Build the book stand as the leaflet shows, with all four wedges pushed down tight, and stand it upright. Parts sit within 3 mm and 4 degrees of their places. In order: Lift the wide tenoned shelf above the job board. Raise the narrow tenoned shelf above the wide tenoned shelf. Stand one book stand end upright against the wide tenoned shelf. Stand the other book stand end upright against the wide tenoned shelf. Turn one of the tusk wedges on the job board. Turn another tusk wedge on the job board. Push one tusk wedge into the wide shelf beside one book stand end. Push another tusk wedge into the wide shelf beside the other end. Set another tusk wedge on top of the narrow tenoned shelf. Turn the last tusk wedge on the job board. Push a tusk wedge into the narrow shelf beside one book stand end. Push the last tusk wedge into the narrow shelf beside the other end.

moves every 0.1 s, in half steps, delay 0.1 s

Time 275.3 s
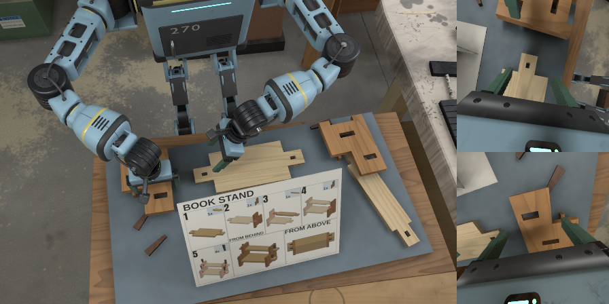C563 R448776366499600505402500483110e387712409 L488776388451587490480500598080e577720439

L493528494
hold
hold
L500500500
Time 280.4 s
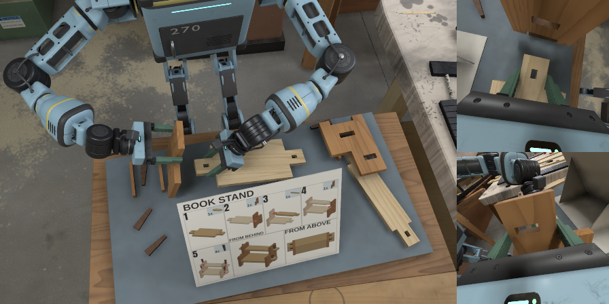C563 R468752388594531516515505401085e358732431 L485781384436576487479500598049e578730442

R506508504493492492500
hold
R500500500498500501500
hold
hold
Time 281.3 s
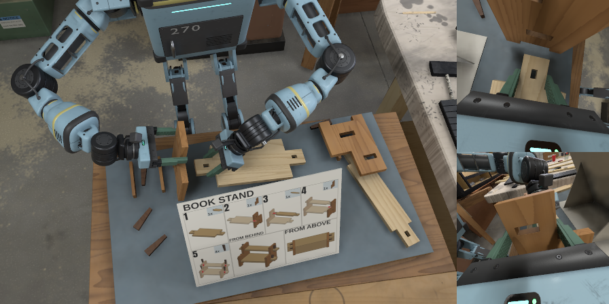C563 R470755390594526520521499402085e361738431 L485782384436576487479500598049e578730442

R527514509
R526510507499500498500
R524506506e510502492
R521504505
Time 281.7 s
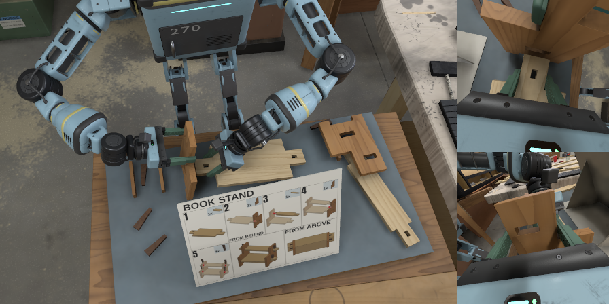C563 R476758391595525520521499402085e364741429 L485782384436576487479500598049e578730441

R518502504
R519502506
R523502504
R525502506
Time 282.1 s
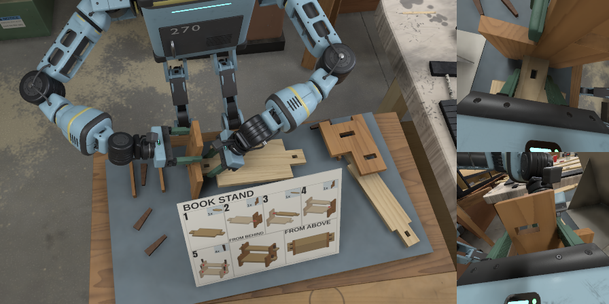C563 R480759393595525520521499402085e366741428 L485782384436576487480500598049e578730442

R518502504
R511502502
hold
hold
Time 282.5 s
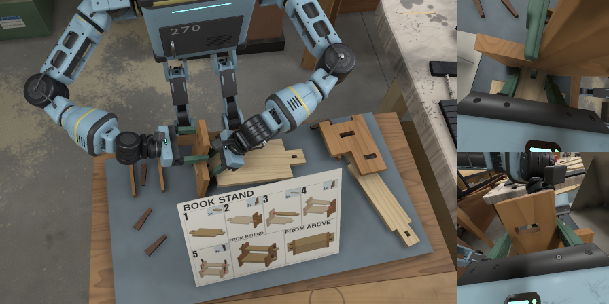C563 R484760393595525520521499402085e369742426 L485781384436576487480500598049e578730442

hold
L500498500500500500522
hold
hold
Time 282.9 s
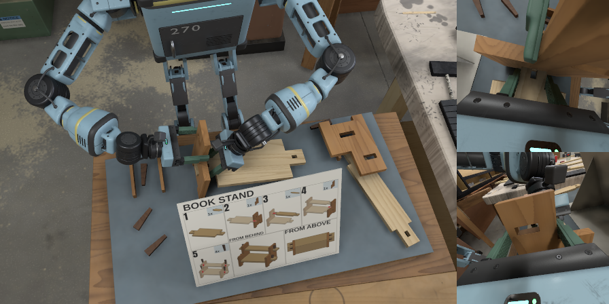C563 R484760393595525520521499402085e369743426 L485781384436576487479500598056e578730441

L501502502
L503500501
L508492504
L518482504
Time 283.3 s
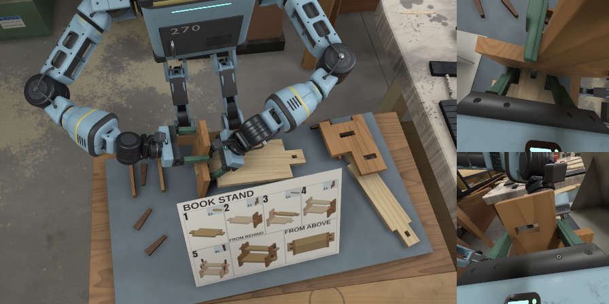C563 R484760393595525520521499402085e369743426 L485781384436576487480500598071e578730442

L541474508
L564474513
R498500501499500496500 L585484518501500497500e561484537
R498504501 L599496521e564486547
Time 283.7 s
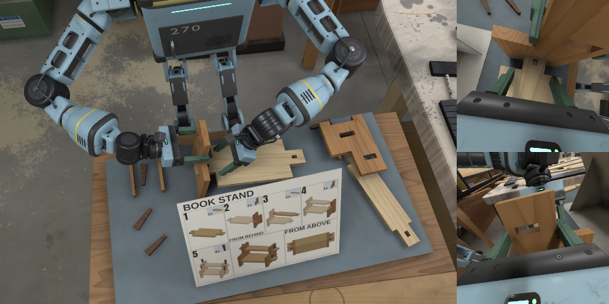C563 R484760393595525520521499402085e369743426 L496776386437576486479500598071e585728445

R498504501499500496500 L606504521501500496500e564492553
R500502500501500496500 L608512520502500495500e559498555
R498504501501500496500 L608520522e552502555
R498506501501498496500 L609520520501502497500e548500557
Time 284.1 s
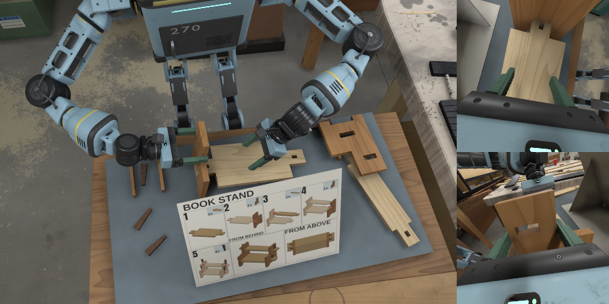C563 R484761393595522520521499402085e369744427 L519778391439578487479500598071e599726456

R498506501499500496500 L608526520501500496500e541502555
L603534520502500495500e536504551
R499508503497500499500 L592544518502500495500e526508542
L578550514501500496500e517512534
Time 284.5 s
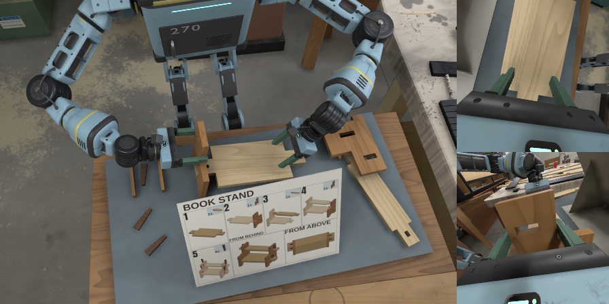C563 R483761393596520521521499402085e369745428 L542784396441580488479500598071e608726469

L552548509e508514521
L527544505
L511532502
L504514499
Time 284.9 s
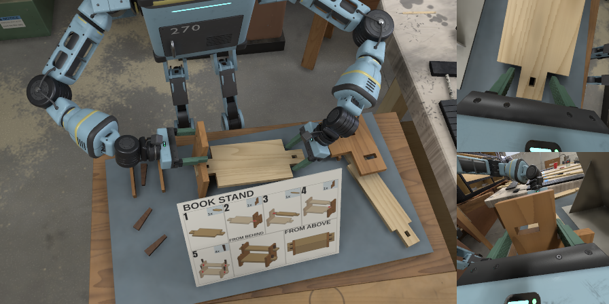C563 R483761393596520521521499402085e369745428 L552794398442581488479500598071e610729474

L499504498
hold
L500500500501500497460
L500500500501500497460
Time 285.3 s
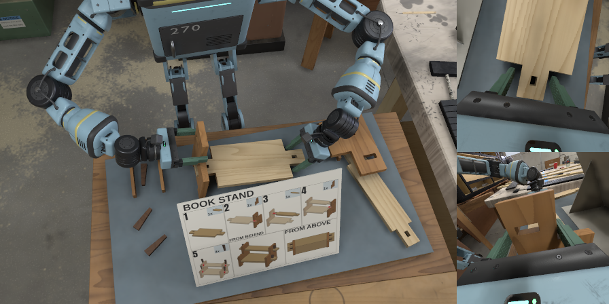C563 R483761393596520521521499402085e369746428 L552796398443581488479500598071e610730474

L498500501500500500460
L500500500500500500460
L500500500500500500490
L499500498500500500490
L500500500500500500490
hold
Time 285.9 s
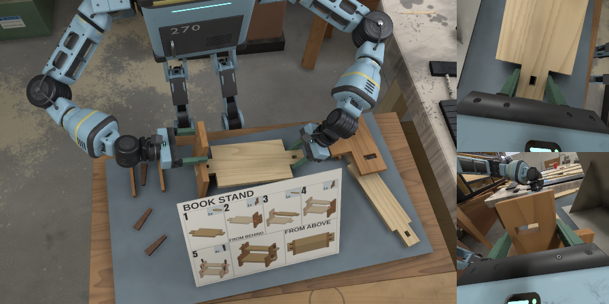C563 R483761393596520521521499402085e369745428 L552796398443582488479500598049e610730474

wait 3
L497500499
R498508501499500498500 L494500500
R496510501 L487500498500498500500
L480498497
R497510503497498499500 L473496495
L470494494
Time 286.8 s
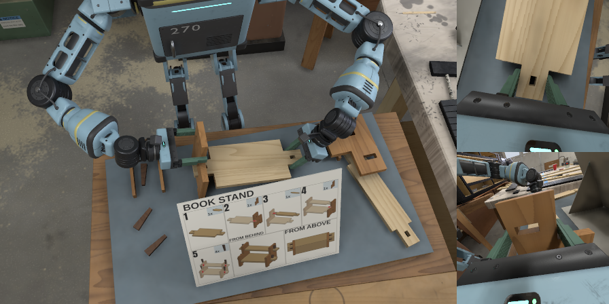C563 R483761393596518520521499402085e369746428 L550796398443581488479500598049e609731473

R499510503 L474494493
L479494495
R499506503 L484490497500500500500
R499502503497500499500 L493488498500500500500
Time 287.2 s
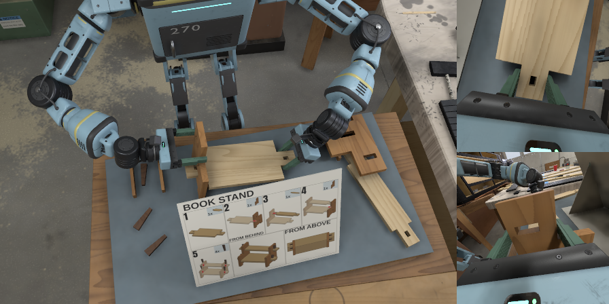C563 R483761393596518521521499402085e369746429 L544795397444582488479500598050e608731470

R496496501499500496500 L499482498501500497500
R496490499500500494500 L502472499502500495500
R493488498500500489500 L503466501504500492500e504472494
R490490497502500487500 L505468502503498490500
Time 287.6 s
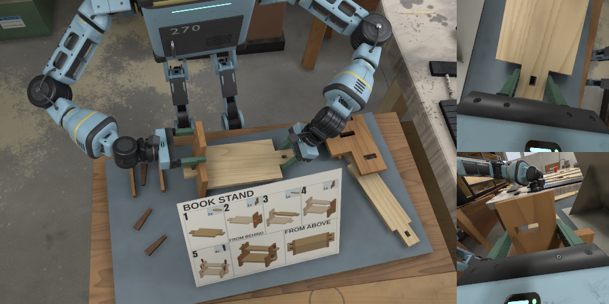C563 R482760393597515521521499402085e369747429 L544791396447584489479500598050e608729469

R490494497503500486500 L505470502502500489500
R490496497503500486500e509530518 L504470501502500489500
R490500497503500486500e509534520 L503472501505500490500
R491500499502500487500e509532520 L503476501503500490500
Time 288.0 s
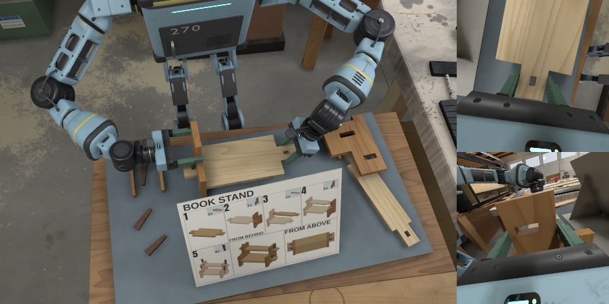C563 R480759392598505521521499402085e369752432 L544784396455589490479500598050e608723467

R491502499502500489500e508528516 L501484502502500493500
R493502498501500491500e509524514 L500488500502500495500
R496508501502500493500
R498506501 L500498500
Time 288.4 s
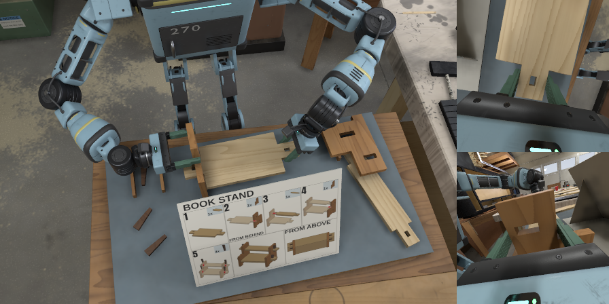C563 R478759392598497521521499402085e371758436 L545781397461592493479499598049e607720465

R500512500499500503500e507512506
R500518500497500510500e504508505
R500522500496500518500e492488496
R498526501494500525500
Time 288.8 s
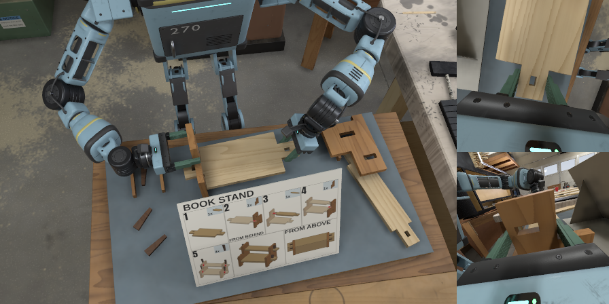C563 R478760392598497522522499402085e373760437 L545780397461592493479499598049e607720465

R497526499495500521500 L497500499
hold
hold
hold
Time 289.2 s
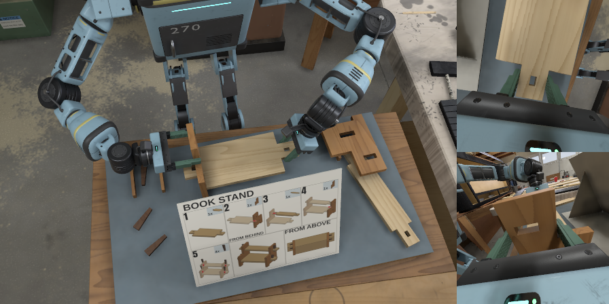C563 R479761392597507521521500402085e371757435 L545781397461592492478499598049e607720465

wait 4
L499500496500500500522
hold
R496520499 L501500497
hold
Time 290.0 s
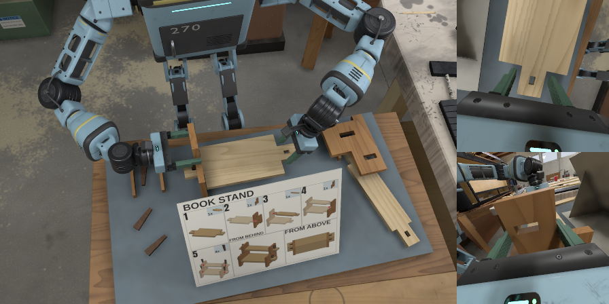C563 R479761392597507521522500402085e371757435 L545781397461592492478499598071e607720465

L502494499
L506484500
L518470498500494500500
L536458493498482501500
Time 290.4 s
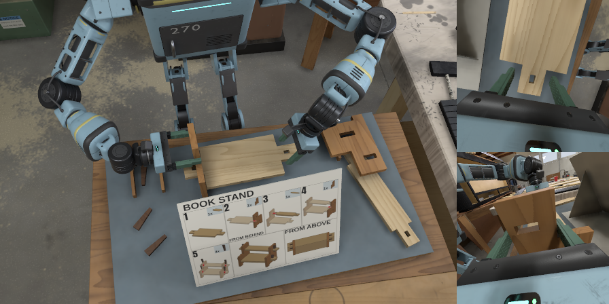C563 R479761392597507521521500402085e371757435 L545779397461592492478499598071e607719465

L557458481494464502500
L577468467491446503500
L591482458491436503520
L599490451491430503500e521488539
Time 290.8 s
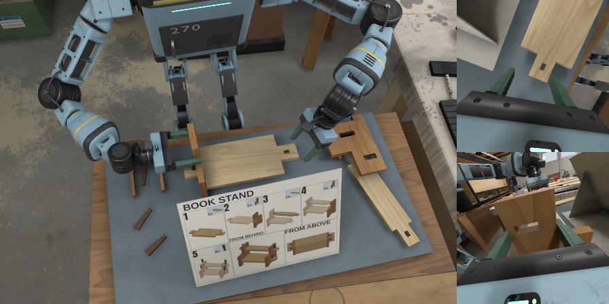C563 R479761392597507521521500402085e371757435 L557771393463590479454502589071e612716473

L600498448489428504500e515490531
L600502448489428504500
L603508450489428504500
L603510450489428504500
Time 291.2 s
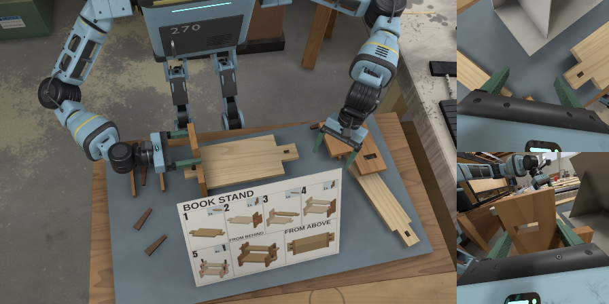C563 R479761392597507521521500402085e371757435 L579770383478587456415505553091e616715480

L602516452489428504500
R493520498498500505500 L600522453489426504500
L594532455489428504500e487512475
L584542461489432504500
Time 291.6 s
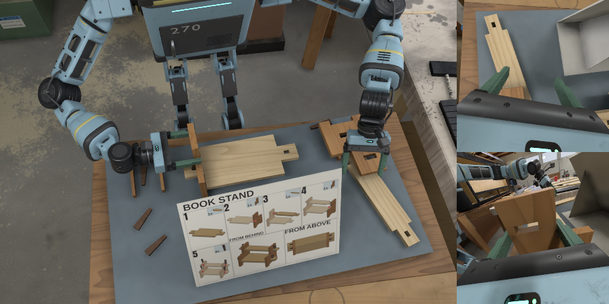C563 R479761392597507521521500402085e371757435 L602773373503582443400504501091e615717479

L567542469491442503500
L542538480494456502500
L520526491497474499500
L507514495
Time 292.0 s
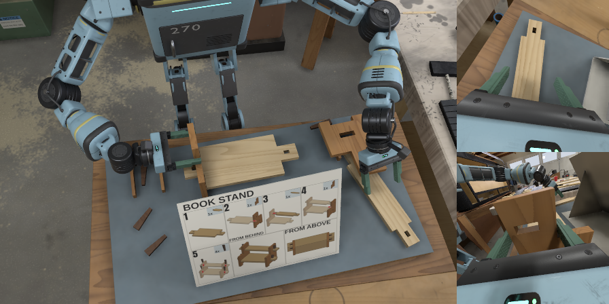C563 R479761392597507521521499402085e371757435 L617781367525579444408500460091e611721472

L501504497500498500500
L497500499
hold
L499506498
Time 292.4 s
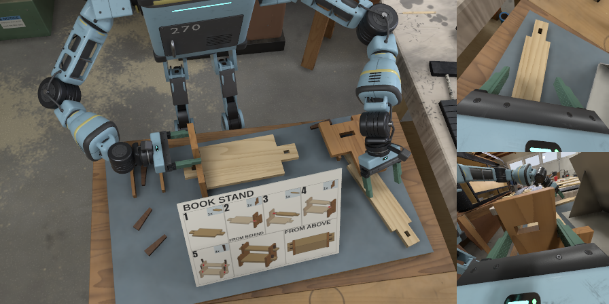C563 R479761392597507521521499402085e371757435 L618783367527579445410500455091e610722471

L499514498500502500500
L499528498
L499542498500504500500
L499546496
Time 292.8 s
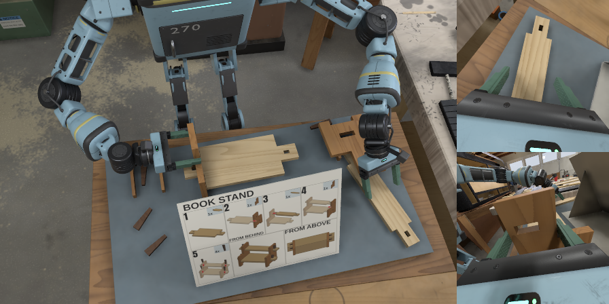C563 R479761392597507521521499402085e371757435 L618787367527579444410500456091e610724471

L499540498
L499530498
L497518499
L499510498
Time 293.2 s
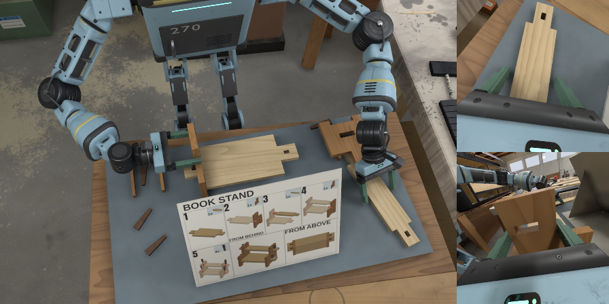C563 R479761392597507521521499402085e371757435 L618795367526579444409500458091e609727470

Le501494496
hold
hold
hold
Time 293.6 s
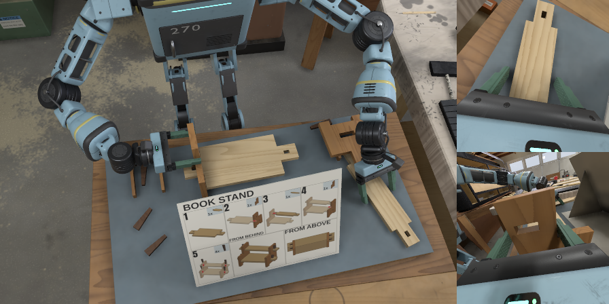C563 R479761392597507521521499402085e371757435 L618796367526579444409500458091e608727469

L499502498500500500460
L499502498500500500460
L499502498500500500460
L499502498500500500460
L499502498500500500490
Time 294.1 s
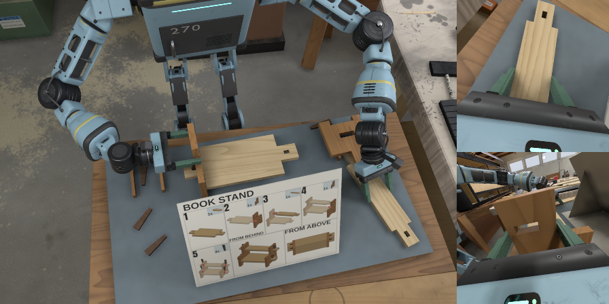C563 R479761392597507521521499402085e371757435 L618796367526579444409500458069e608727469

L499502498500500500490
L499502498500500500490
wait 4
L501500496
L503498490
L510496475
L513496459
L506496451500496500500
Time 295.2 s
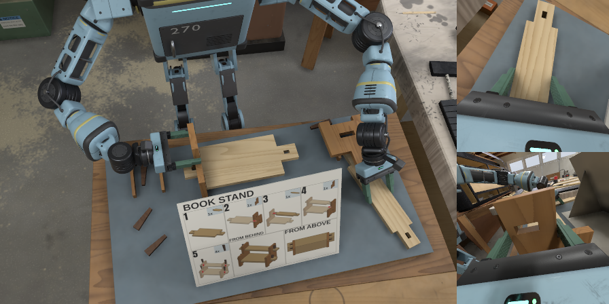C563 R479761392597507521521499402085e371757435 L619795364526579444409500458069e607727468

L493496451500490500500
L475498454500484500500
L462498461500480500500
L462498471500484500500
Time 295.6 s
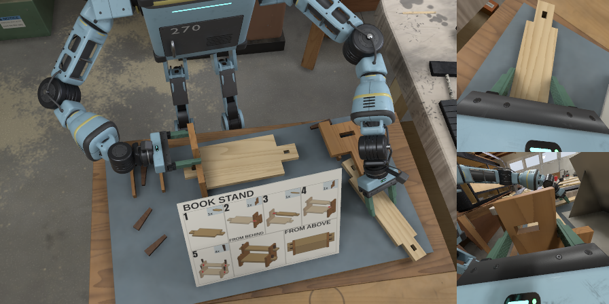C563 R479761392597507521521499402085e371757435 L618795354530579446413500451069e599729457

L474494482499490498500
L488484491
L496468499
L497446510500506500500e530468517
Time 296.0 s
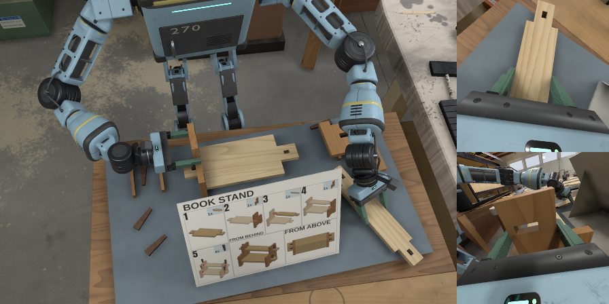C563 R479761392597507521521499402085e371757435 L612793350535579449417500444069e593729452

L497434522500512500500e545460535
L494442549501526502500e567464567
L488456577501542502500e582470596
L480464597500552500500e581474611
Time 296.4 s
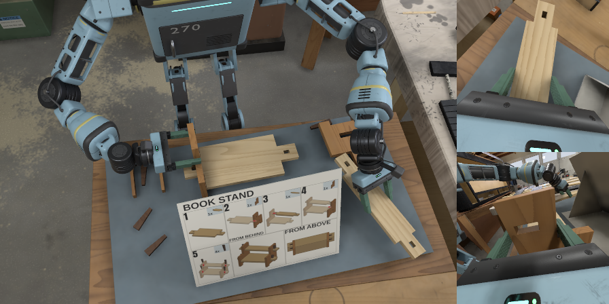C563 R479761392597507521521499402085e371757435 L611781355529579445412500453069e603722460

L471466602500554500500e567474614
L460470600502554499500
L448470598502556499500
L436472594501556502500
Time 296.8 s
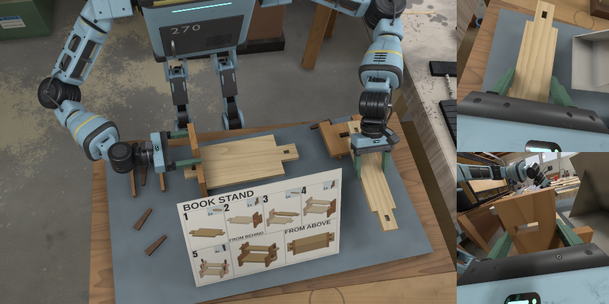C563 R479761392597508521521499402085e371757435 L605774377506579439400500490069e617716484

L426474589501556502500
L416474578500556500500
L403476567502558499500
L394478554503556501500
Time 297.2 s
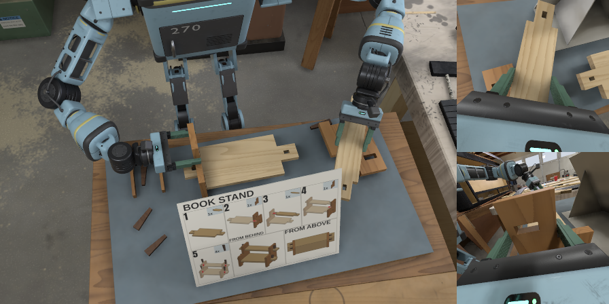C563 R479761392597508521521499402085e371757435 L590768396481579441405501531069e622714501

L387478541501556502500e498494488
L384482527500556500500e494496466
L381484518500558500500e491498446
L379486508501556502500
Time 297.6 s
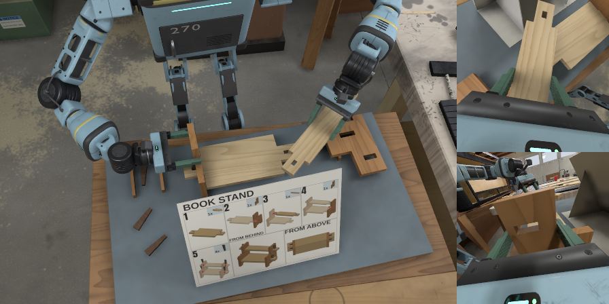C563 R479761392597507521521499402085e371756435 L567763405460579454426501567069e621713499

L382486498501554502500
L386484491500554500500
L395488487500552500500
L417492488500540500500e461502423
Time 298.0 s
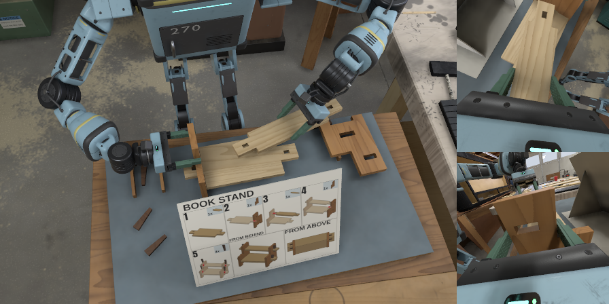C563 R479761392597507521521499402085e371757435 L541760406444579475459500591069e616714481

L443494489500526500500e470498447
L474496493500512500500e484498474
hold
hold
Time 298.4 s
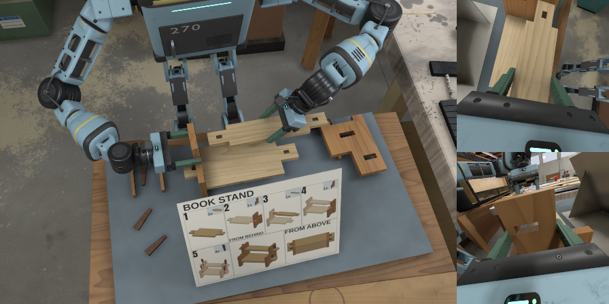C563 R479761392597507521521499402085e371757435 L528759403440579488480500598069e610714469

L499498498
L497498499
L490496497
L485492495499500498500
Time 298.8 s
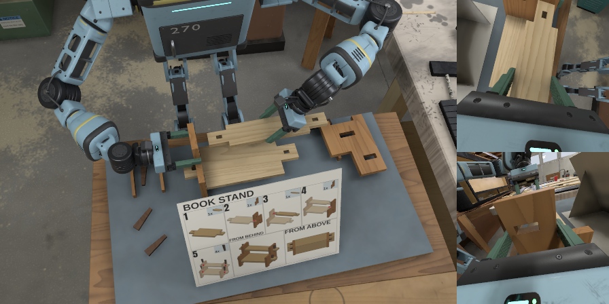C563 R479761392597507521521499402085e371757435 L528759404440579488480500598069e610714469

L476488492501500496500
L471488489
L474492493
L483496495
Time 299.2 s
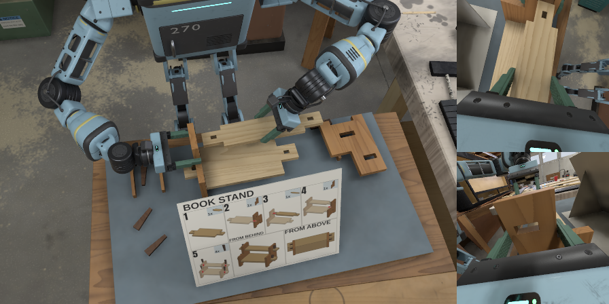C563 R479761392597507521521499402085e371757435 L523757402442581488480500598069e607713465

L492498496
hold
hold
hold
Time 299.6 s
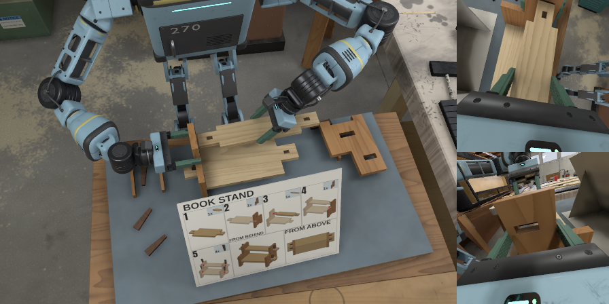C563 R479761392597507521521499402085e371757435 L521756402442580488480500598069e606713463

L496500499
L493498498500498500500
L490498497
L486500497
L483500495
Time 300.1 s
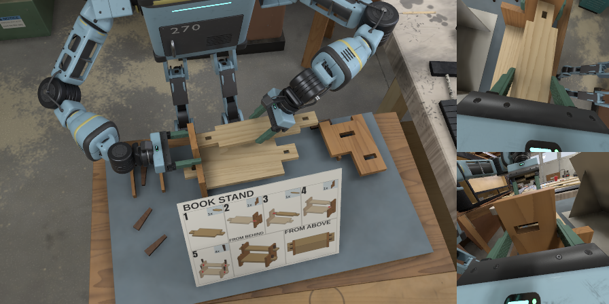C563 R479761392597507521521499402085e371757435 L520756402442580487479500598069e606713463

L481498494
L485500495
L488500496
hold
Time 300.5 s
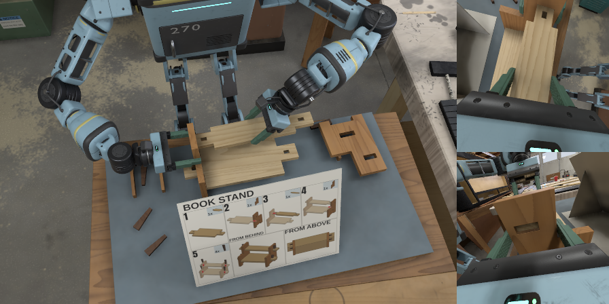C563 R479761392597507521521499402085e371757435 L517756401442581488479500598069e604713460

hold
hold
L497498499
L493500498
L487500498e495494493
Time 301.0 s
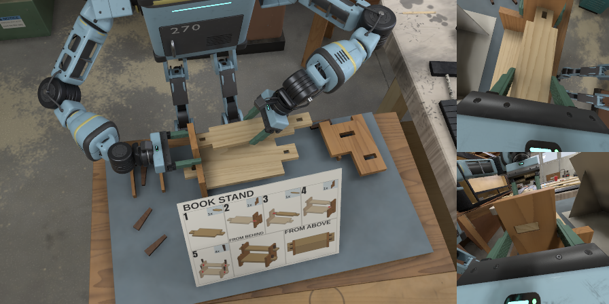C563 R479761392597507521521499402085e371757435 L516756401442581488479500598069e604713460

L482500496
L472500493
L462502490
L465504492501500502500
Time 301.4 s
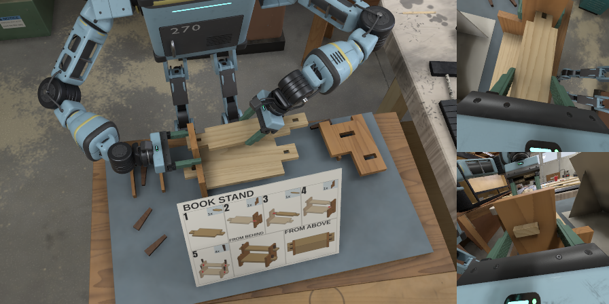C563 R479761392597507521521499402085e371757435 L512756400442581487479500598069e602712457

L472504493499500503500
L481504494499500503500
L486502497499500503500
L492502496
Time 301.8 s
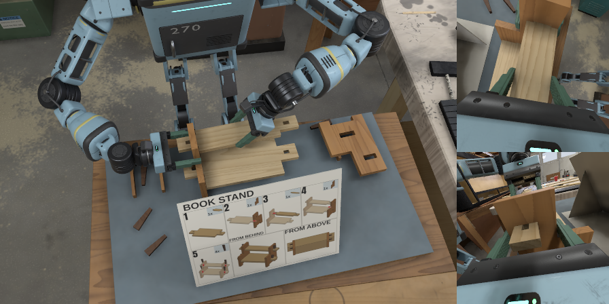C563 R479761392597507521521499402085e371757435 L506757399441580487479500598069e598713454

L493500498501500502500
hold
L496500499
L496502499500500500522
